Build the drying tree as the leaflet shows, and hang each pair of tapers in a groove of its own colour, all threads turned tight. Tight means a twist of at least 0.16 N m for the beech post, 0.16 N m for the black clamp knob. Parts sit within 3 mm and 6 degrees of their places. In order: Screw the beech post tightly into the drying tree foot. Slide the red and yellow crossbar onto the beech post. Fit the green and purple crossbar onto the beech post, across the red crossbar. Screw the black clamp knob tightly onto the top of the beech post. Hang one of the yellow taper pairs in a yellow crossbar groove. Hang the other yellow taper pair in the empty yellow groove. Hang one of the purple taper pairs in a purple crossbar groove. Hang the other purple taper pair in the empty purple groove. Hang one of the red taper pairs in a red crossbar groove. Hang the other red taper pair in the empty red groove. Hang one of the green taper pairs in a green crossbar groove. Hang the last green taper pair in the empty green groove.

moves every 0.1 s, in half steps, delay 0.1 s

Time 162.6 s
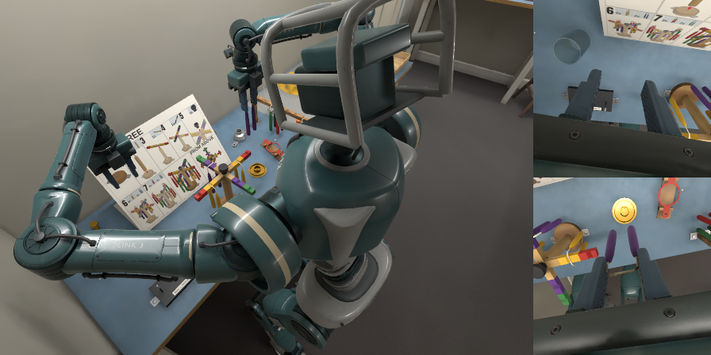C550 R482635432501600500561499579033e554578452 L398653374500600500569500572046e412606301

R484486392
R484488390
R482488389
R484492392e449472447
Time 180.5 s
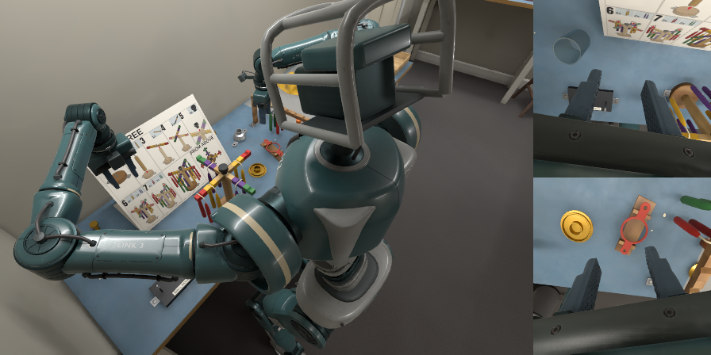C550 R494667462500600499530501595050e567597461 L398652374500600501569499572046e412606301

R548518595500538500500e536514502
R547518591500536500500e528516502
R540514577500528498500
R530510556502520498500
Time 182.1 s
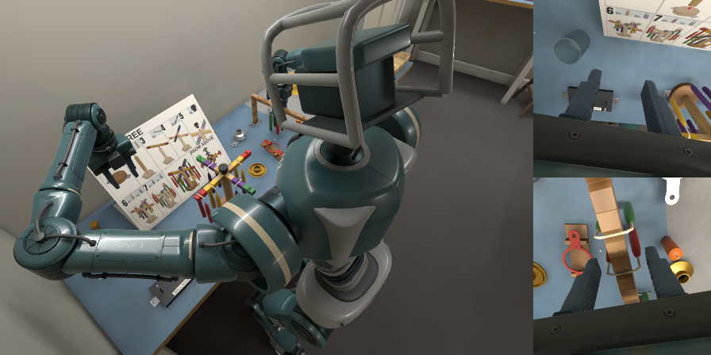C550 R506681488500600500561500579050e575605463 L398653374500600500569500572046e412606301

R500500500500500500497
hold
hold
R500500500500500500497
hold
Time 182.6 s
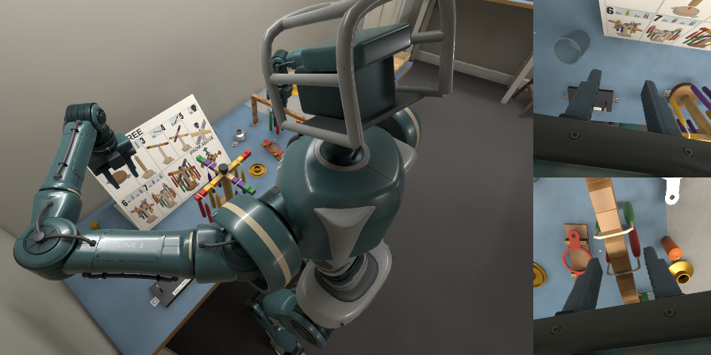C550 R506681488500600500561500579047e575605463 L398653374500600500569500572046e412606301

R500500500500500500497
hold
R500500500500500500497
hold
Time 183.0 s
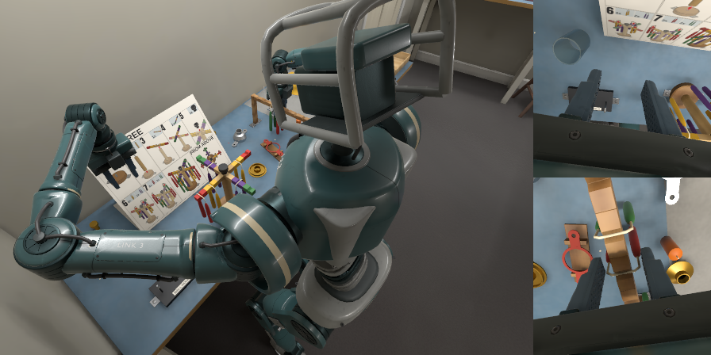C550 R506681488500600500561500579041e575605463 L398653374500600500569500572046e412606301

R500500500500500500497
hold
R500500500500500500497
hold
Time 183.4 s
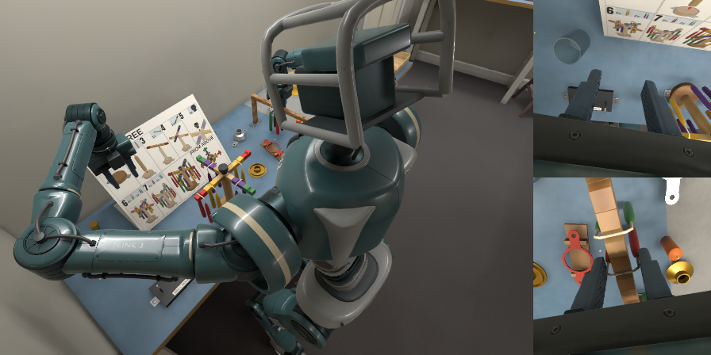C550 R506681488500600500561500579035e575605463 L398653374500600500569500572046e412606301

R500500500500500500497
hold
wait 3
R500476500
R500452500
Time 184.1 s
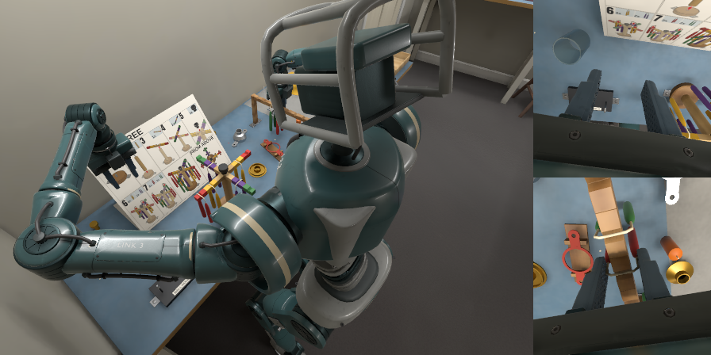C550 R507681488501600500561500579033e575605463 L398653374500600500569500572046e412606301

R498434500
R500426500
R500422502e504468493
R500422502e504466491
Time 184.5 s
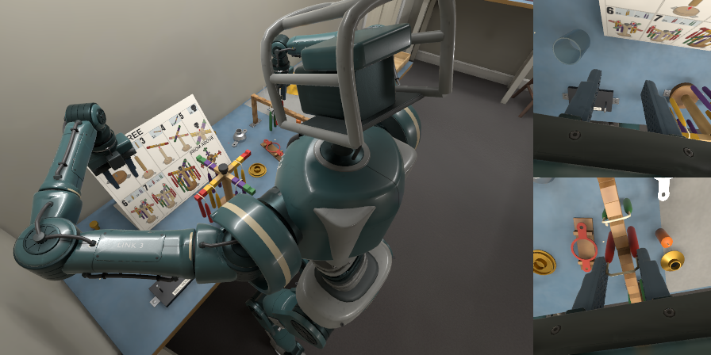C550 R506666488500600500561500579033e577601462 L398653374500600500569500572046e412606301

R500424500
R498424500
R495430495498496500500
R493440484498492500500
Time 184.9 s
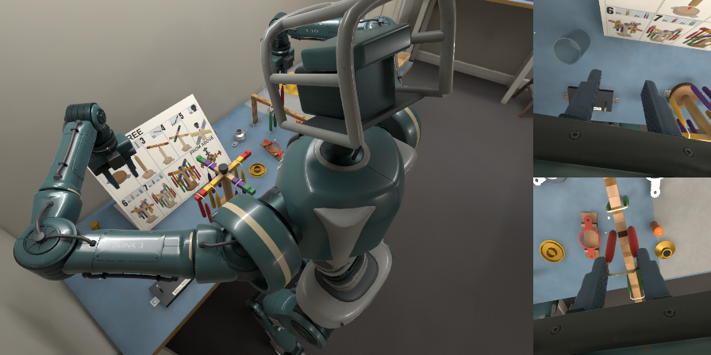C550 R506649488500600500561500579033e577595460 L398653374500600500569500572046e412606301

R487462466500480500500
R481482450500468500500
R478494442500464500500
R477494437500462500500
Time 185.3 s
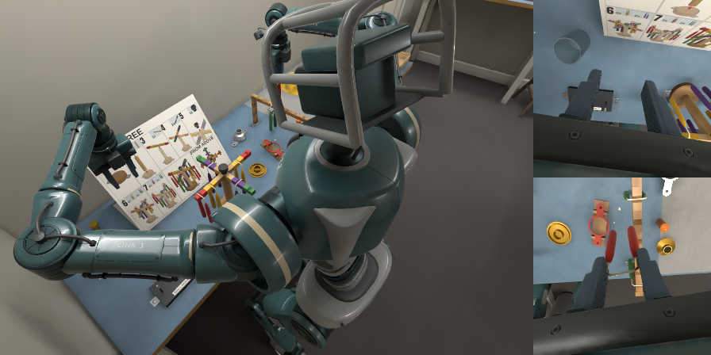C550 R503642479501600499546500589033e576592459 L398653374500600500569500572046e412606301

R475492437500462500500e489486495
R477492437500462500500e487486495
R477494437500462500500e484490496
R477494439498462500500e482490498
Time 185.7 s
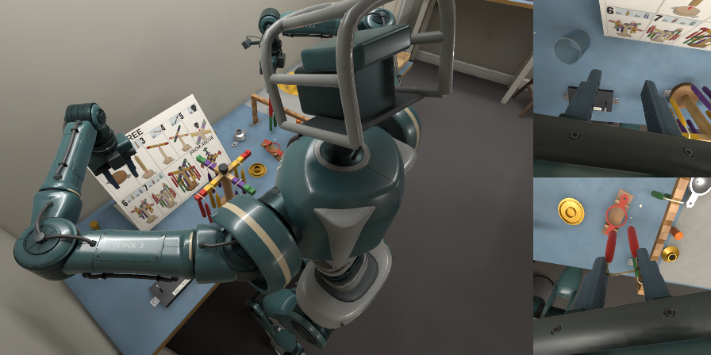C550 R498641466501600500519500598033e574589459 L398653374500600500569500572046e412607301

R475492439498462502500
R475494437500462502500
R477494437500462500500
R477494437500462500500
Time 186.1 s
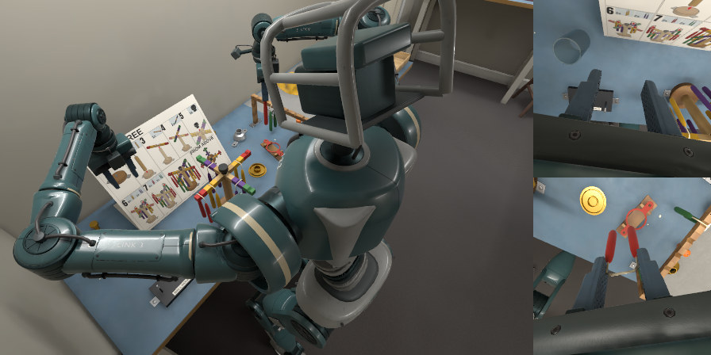C550 R493639452500600500490500599033e569587458 L398653374500600500569500572046e412606301

R477492437498462500500
R477492437498462500500
R477492439500462500500
R477494439500464500500e464486488
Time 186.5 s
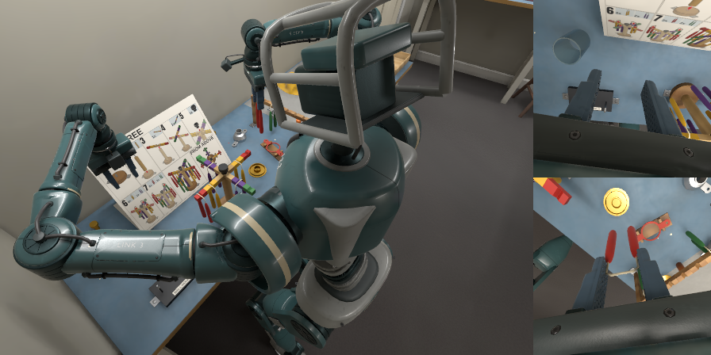C550 R488638439501600500462501592033e562586457 L398653374500600500569500572046e412606301

R477494437500464500500e462484485
R477494437500462500500
R475496437500462500500
R477498439498462500500
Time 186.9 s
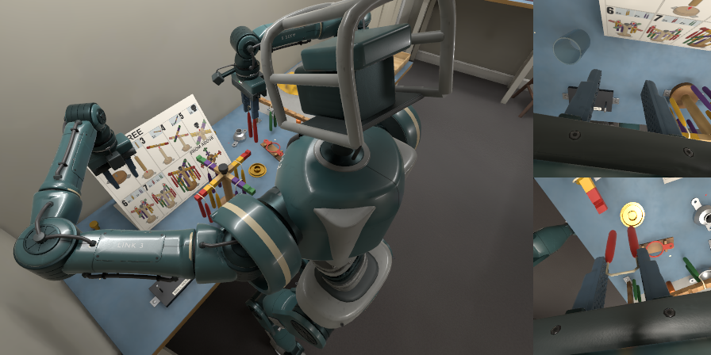C550 R483637425501600500437501578033e554583454 L398653374500600500569500572046e412606301

R478498444498466502500
R482500453500472502500
R490500471500482500500
hold
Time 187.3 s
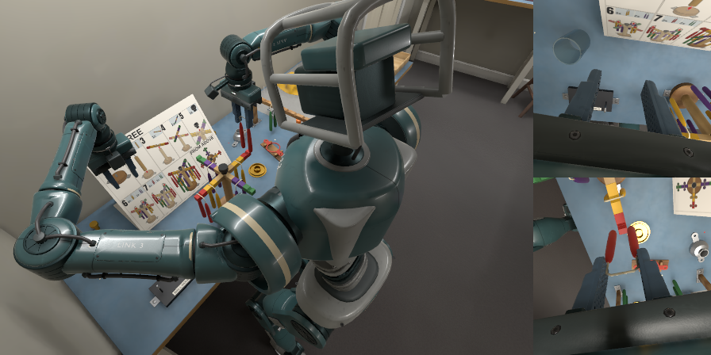C550 R479636414501600500421501561033e545582451 L398653374500600500569500572046e412606301

hold
hold
hold
R498508502500500502500
